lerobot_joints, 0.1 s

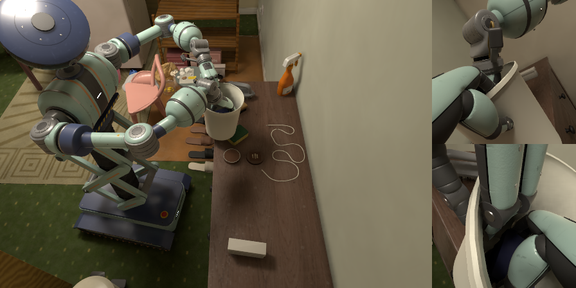R joints 98 3 -92 71 86 -70 29, 580 115 133, -18 -14 -97, 74 63 -23, 64, tips 15 9 125, 21 88 125, 4 88 125, -12 89 121. L joints 83 67 -74 115 108 -37 -18, 532 161 210, 23 -39 -89, -47 76 -45, 0, tips 15 -40 123, 22 -57 124, 4 -50 124, -12 -50 121. Torso joints 307. Camera 769 -703 1043, -15 59 -80, 98 21 -3
{"right_j1.pos": 97.8, "right_j2.pos": 2.9, "right_j3.pos": -91.6, "right_j4.pos": 70.7, "right_j5.pos": 85.9, "right_j6.pos": -69.7, "right_j7.pos": 29.4, "right_grip.pos": 67, "right_thumb_x.pos": 14.9, "right_thumb_y.pos": 8.7, "right_thumb_z.pos": 124.7, "right_index_x.pos": 21.5, "right_index_y.pos": 87.8, "right_index_z.pos": 125.4, "right_middle_x.pos": 3.9, "right_middle_y.pos": 88.1, "right_middle_z.pos": 125.1, "right_ring_x.pos": -12.2, "right_ring_y.pos": 88.8, "right_ring_z.pos": 121.1, "left_j1.pos": 83.4, "left_j2.pos": 66.7, "left_j3.pos": -74.0, "left_j4.pos": 114.6, "left_j5.pos": 108.1, "left_j6.pos": -37.2, "left_j7.pos": -17.6, "left_grip.pos": 0, "left_thumb_x.pos": 15.5, "left_thumb_y.pos": -40.2, "left_thumb_z.pos": 123.4, "left_index_x.pos": 21.6, "left_index_y.pos": -56.9, "left_index_z.pos": 123.9, "left_middle_x.pos": 4.2, "left_middle_y.pos": -50.0, "left_middle_z.pos": 124.4, "left_ring_x.pos": -12.1, "left_ring_y.pos": -50.2, "left_ring_z.pos": 121.1, "t1.pos": 306.8}

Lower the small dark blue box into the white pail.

{"right_j1.pos": 96.4, "right_j2.pos": 3.2, "right_j3.pos": -92.2, "right_j4.pos": 71.4, "right_j5.pos": 84.5, "right_j6.pos": -68.6, "right_j7.pos": 30.0, "right_grip.pos": 52, "right_thumb_x.pos": 15.9, "right_thumb_y.pos": 19.7, "right_thumb_z.pos": 124.7, "right_index_x.pos": 21.5, "right_index_y.pos": 82.8, "right_index_z.pos": 126.4, "right_middle_x.pos": 3.9, "right_middle_y.pos": 85.1, "right_middle_z.pos": 125.1, "right_ring_x.pos": -12.2, "right_ring_y.pos": 86.2, "right_ring_z.pos": 121.2, "left_j1.pos": 83.4, "left_j2.pos": 66.8, "left_j3.pos": -73.9, "left_j4.pos": 114.8, "left_j5.pos": 108.1, "left_j6.pos": -37.0, "left_j7.pos": -17.8, "left_grip.pos": 0, "left_thumb_x.pos": 12.4, "left_thumb_y.pos": -58.4, "left_thumb_z.pos": 115.4, "left_index_x.pos": 20.4, "left_index_y.pos": -47.7, "left_index_z.pos": 120.7, "left_middle_x.pos": 4.9, "left_middle_y.pos": -40.4, "left_middle_z.pos": 118.7, "left_ring_x.pos": -11.5, "left_ring_y.pos": -46.8, "left_ring_z.pos": 119.5, "t1.pos": 306.9}
